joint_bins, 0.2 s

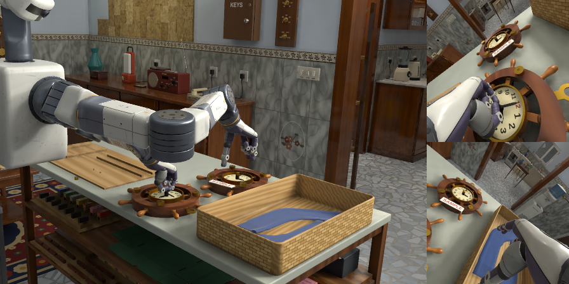R joints 60 82 -56 114 68 -64 34, 520 -398 204, 1 0 -100, 100 0 1, 96, tips 15 -13 123, 24 106 124, 7 106 126, -9 40 66, -21 39 59. L joints 61 -7 -90 90 24 -103 104, 449 -149 39, 1 -1 -100, -98 -21 -1, 0, tips 17 -44 98, 19 -55 106, 6 -44 63, -10 -41 57, -21 -41 52. Torso joints 708. Base. Camera -478 -1292 599, 68 69 -25, 71 -70 3

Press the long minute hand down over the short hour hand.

128 128 128 128 128 128 128 255 128 128 128 128 128 128 128 128 128 128 128 128 128 128 128 128 128 128 128 128 128 128 0 128 128 128 128 128 128 128 127 128 128 127 128 128 128 128 128 128 128 128
